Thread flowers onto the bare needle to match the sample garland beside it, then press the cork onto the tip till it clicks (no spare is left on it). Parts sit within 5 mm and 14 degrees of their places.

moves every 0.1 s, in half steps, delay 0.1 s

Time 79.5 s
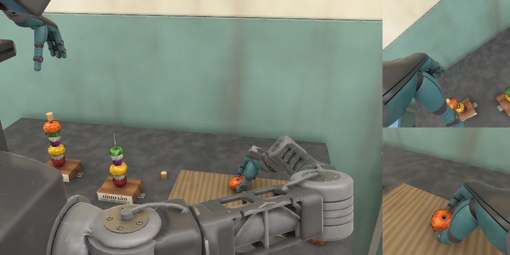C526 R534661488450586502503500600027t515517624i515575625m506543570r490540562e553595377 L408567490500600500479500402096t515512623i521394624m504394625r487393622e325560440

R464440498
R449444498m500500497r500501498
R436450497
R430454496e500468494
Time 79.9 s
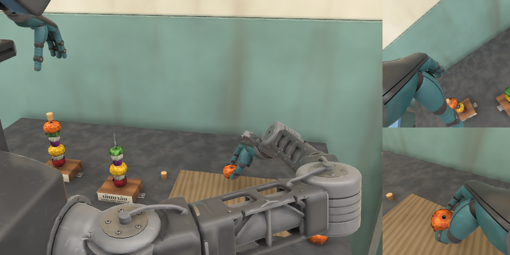C526 R526649488450587502503500600027t515517624i515575625m506543567r490541559e554590374 L408567490500600500479500402096t515512623i521394624m504394625r487393622e325560440

R428454496m500501498r499501499
R428454496
R427454497
R427454497
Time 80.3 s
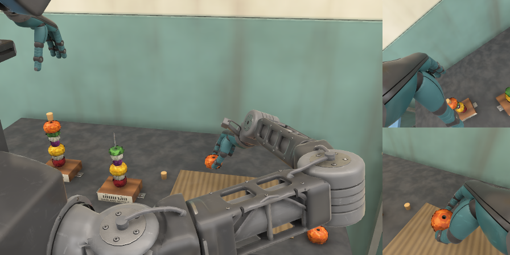C526 R512640487450587502503500600028t515517624i515575625m506544564r490542558e554584374 L408567490500600500479500402096t515512623i521394624m504394625r487393622e325560440

R428454496
R428454496e491464511
R428456496e489466515
R427454497e486464518
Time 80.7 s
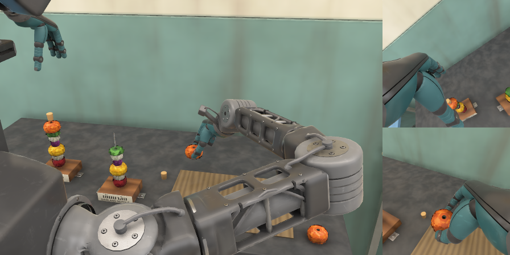C526 R498631486450587502503500600028t515517624i515575625m506544564r489542558e552578377 L408567490500600500479500402096t515512623i521394624m504394625r487393622e325560440

R427456497e485470520
R427454497
R428454496
R428454496
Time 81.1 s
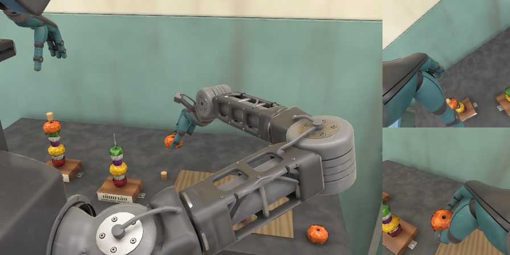C526 R483622486450587502503500600028t515517624i515575625m506544564r489542558e549572381 L408567490500600500479500402096t515512623i521394624m504394625r487393622e325560440

R428456496
R427458497
R426464499e470464529
R428474500e468464530
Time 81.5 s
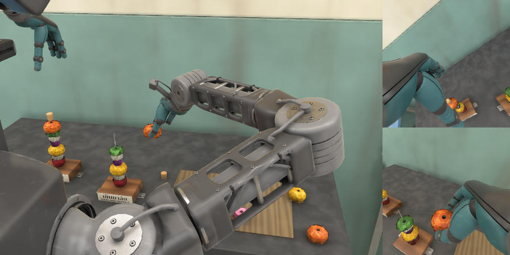C526 R469613485450587502503500600028t515517624i515575625m506544564r489542558e544566386 L408567490500600500479500402096t515512623i521394624m504394625r487393622e325560440

R431486499
R442494499
R459498500
R478500501
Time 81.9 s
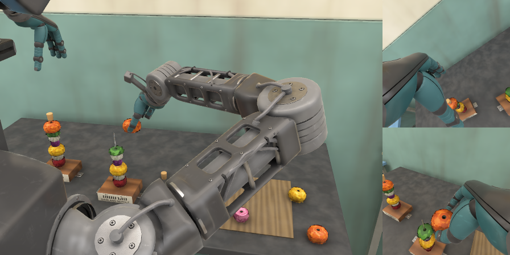C526 R456610485450587502503500600028t515517624i515575625m506544564r489542558e539562391 L408567490500600500479500402096t515512623i521394624m504394625r487393622e325560440

hold
hold
hold
R491500501
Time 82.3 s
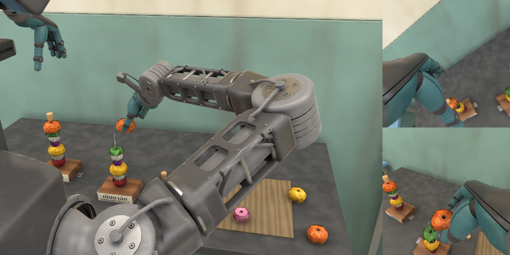C526 R454610485450587502503500600028t515517624i515575625m506544564r489542558e538562392 L408567490500600500479500402096t515512623i521394624m504394625r487393622e325560440

R478500501
R464502502
R460502503
R466504503e478486517
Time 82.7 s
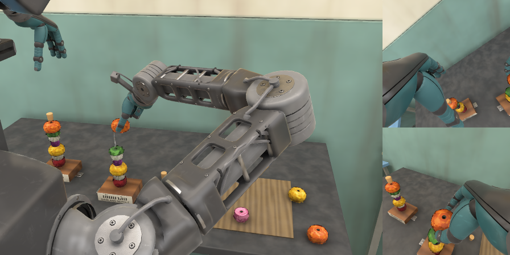C526 R448611485450586502503500600028t515517624i515575625m506544564r489542558e535561395 L408567490500600500479500402096t515512623i521394624m504394625r487393622e325560440

R477506503
R488510502
R496514500
R501518498
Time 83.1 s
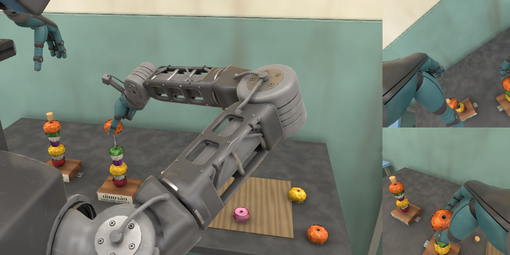C526 R445612486450587502503500600028t515517624i515575625m506544564r489542558e533559397 L408567490500600500479500402096t515512623i521394624m504394625r487393622e325560440

R501522498
R500532500
R500540500
R500542500
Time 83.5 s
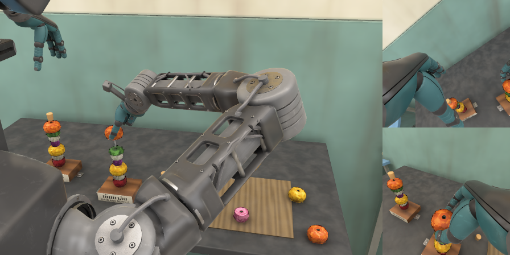C526 R445618486450587502503500600028t515517624i515575625m506544564r489542558e533562398 L408567490500600500479500402096t515512623i521394624m504394625r487393622e325560440

R500536500t499508499i501492499r500501499
R500528500
R500518500e497500503
R500512500
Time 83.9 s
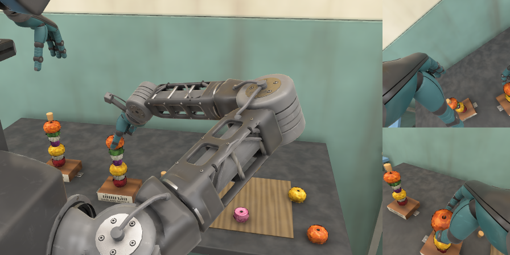C526 R445624486450586502503500600028t514517624i515575625m506544564r489543557e533564399 L408567490500600500479500402096t515512623i521394624m504394625r487393622e325560440

R500508500t501507499
hold
hold
hold
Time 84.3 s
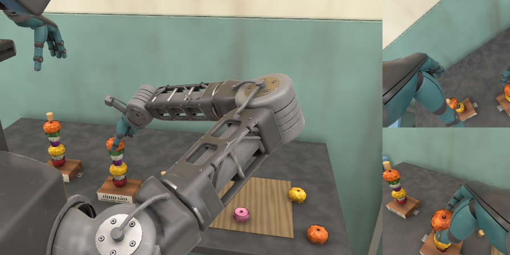C526 R445625486450586502503500600028t515517624i515575625m506544564r489543557e533564399 L408567490500600500479500402096t515512623i521394624m504394625r487393622e325560440

Rt500504500i500496500
R503500499t499500500i500501500
R504500500t500498500i500502500
R506498500t500496500i500504500
R511494500t500493500i500507500m500500502r500499502
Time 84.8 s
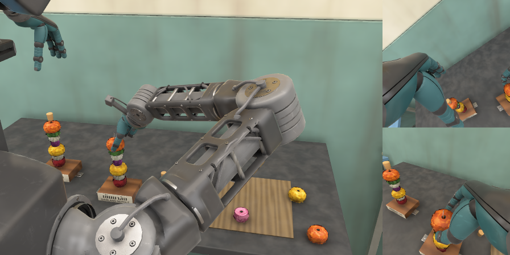C526 R446625486450587502503500600031t515515624i515577626m506544564r489543557e533564399 L408567490500600500479500402096t515512623i521394624m504394625r487393622e325560440

R518490499t500495500m500499506r500499505
R535482500t500498500m500500506r500499505
R549480501i500501500m500500506r500499505
R561490510m500500505r501499504
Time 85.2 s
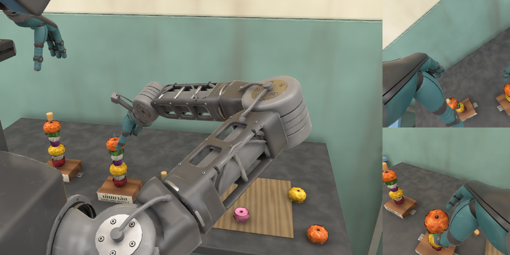C526 R452622486450586502503500600038t515510624i515583626m506544571r489541562e537564395 L408567490500600500479500402096t515512623i521394624m504394625r487393622e325560440

R564512518r501499503e524516480
R561534526r500499502
R557548530
R553558533
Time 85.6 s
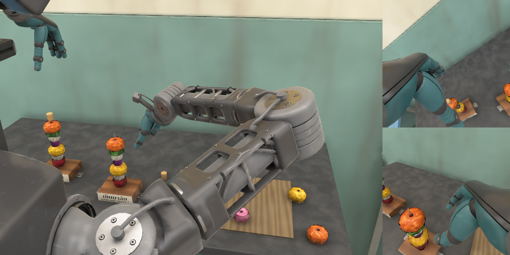C526 R464627490450587502503500600038t515511624i515583626m506544574r490540565e540569393 L408567490500600500479500402096t515512623i521394624m504394625r487393622e325560440

R553558533
R553558533
R553558533
R553558533e500538511
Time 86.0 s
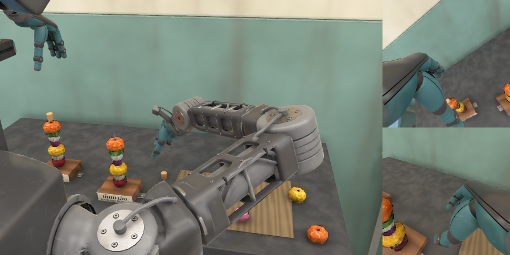C526 R475639497450586502503500600038t515511624i515583626m506544574r490540566e542578394 L408567490500600500479500402096t515512623i521394624m504394625r487393622e325560440

R551558533e497538512
R541556531e495538513
R528556525e491536516
R509542515e490520513
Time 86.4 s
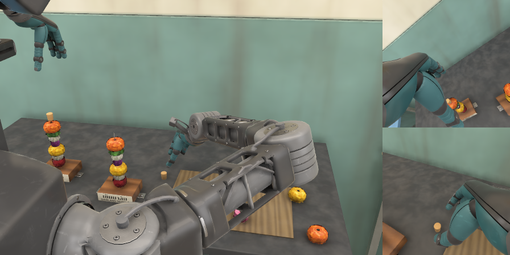C526 R483651503450586501503500600038t515511624i515583626m506544574r490540566e541585397 L408567490500600500479500402096t515512623i521394624m504394625r487393622e325560440

R497528507e494514508
hold
hold
R500504500
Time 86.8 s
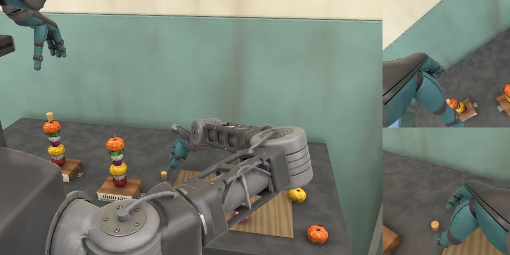C526 R483654504450586502503500600038t515511624i515583626m506544574r490540566e540587398 L408567490500600500479500402096t515512623i521394624m504394625r487393622e325560440

hold
hold
R494510504t500512500i500489500
R486522507
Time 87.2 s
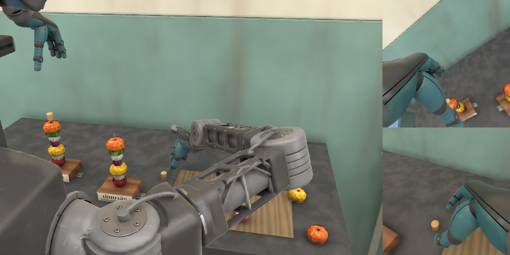C526 R482655504450586502503500600035t515512624i515581626m506544574r490540566e539588399 L408567490500600500479500402096t515512623i521394624m504394625r487393622e325560440

R477540508t500511500i500489500
R470548509t501504499i501495499m500500499
R474546504t500501500i500497500m500500501
R484534502t500501500i500496499m499500500
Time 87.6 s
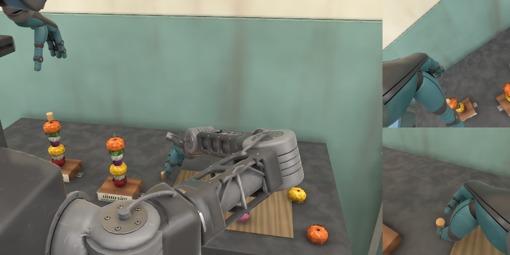C526 R477663505450586502503500600019t515523624i515570625m506543574r490540566e536591403 L408567490500600500479500402096t515512623i521394624m504394625r487393622e325560440

R496518500t500504500i500492499m500500497r500501498
Rt500501500i500501500m500501500r500500501
Ri500503500m500500501
hold
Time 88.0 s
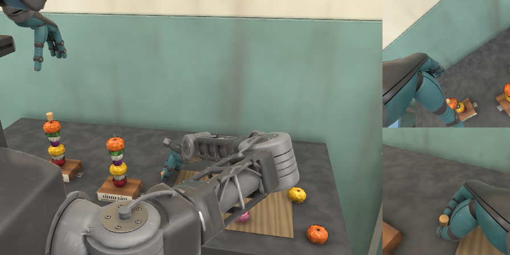C526 R477666505450586502504500600017t515524624i515569625m506544573r490540566e535592403 L408567490500600500479500402096t515512623i521394624m504394625r487393622e325560440

Rt500499500
R500500500t500511500i500490500
R499502502
Rt500511500i500489500
Rt500502499i500498499r500500499
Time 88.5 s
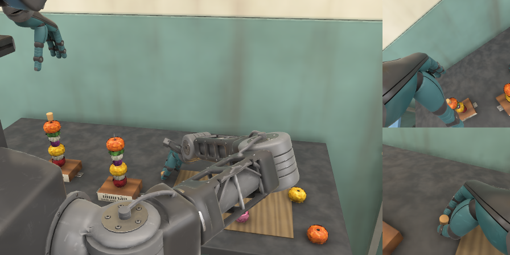C526 R477666506450586502503500600006t515532624i515563625m506543574r490540566e535593403 L408567490500600500479500402096t515512623i521394624m504394625r487393622e325560440

Rt501505498i501495498m500500497r500500497
hold
R500496500t501507498i501494498m500500497r500500497
R500488500m500500497r500500497
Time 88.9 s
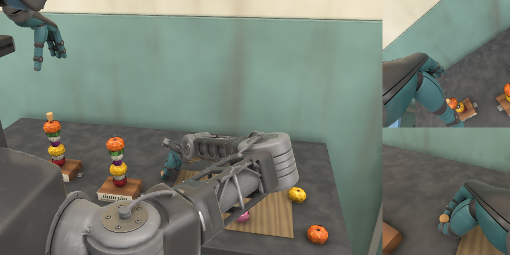C526 R477666506450586502504500600005t515533624i516562625m506544572r490540564e535592403 L408567490500600500479500402096t515512623i521394624m504394625r487393622e325560440

R501470498m500500497
R498450495m500500497r500500497e507466494 Le500500500
R495432491
R489424485m500500497r500501497
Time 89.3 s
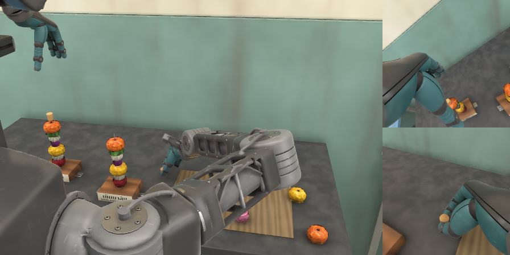C526 R476659505450586502504500600005t515533624i516562625m506544568r490540560e536587402 L408567490500600500479500402096t515512623i521394624m504394625r487393622e325560440

R487424475
R481424468
R480424465m500501498r500501499e513448475
R478422465
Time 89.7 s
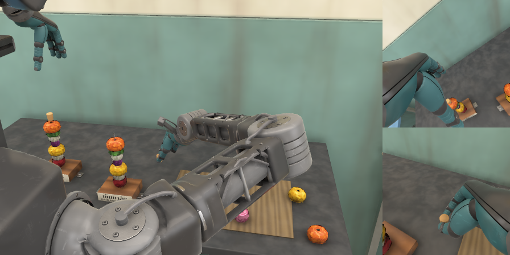C526 R473643500450587502504500600005t515533624i516562625m506544566r490541558e540578397 L408567490500600500479500402096t515512623i521394624m504394625r487393622e325560440

R478422465
R478422465
R478422465
R480422465e506464476
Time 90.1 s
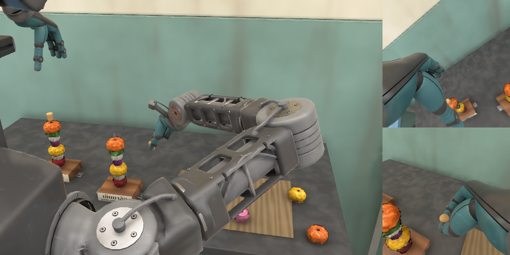C526 R469628493450586502504500600005t515533624i516562625m506545564r490542557e542570392 L408567490500600500479500402096t515512623i521394624m504394625r487393622e325560440

R475426468
R469432470
R458448476
R448466484
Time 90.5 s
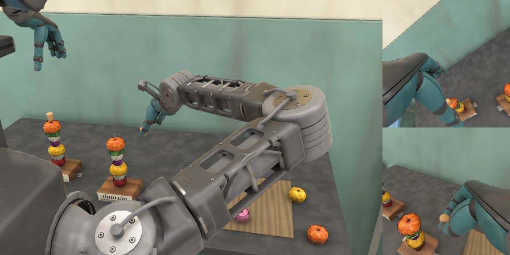C526 R464613486450587502504500600005t515533624i516562625m506545564r490542557e542564389 L408567490500600500479500402096t515512623i521394624m504394625r487393622e325560440

R447484493
R460492498e480482517
R477498499
hold
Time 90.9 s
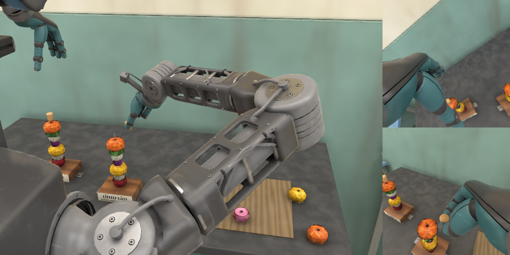C526 R454610485450587502503500600005t515533624i516562625m506545564r490542557e538560392 L408567490500600500479500402096t515512623i521394624m504394625r487393622e325559440

hold
hold
R490500502
R478502501
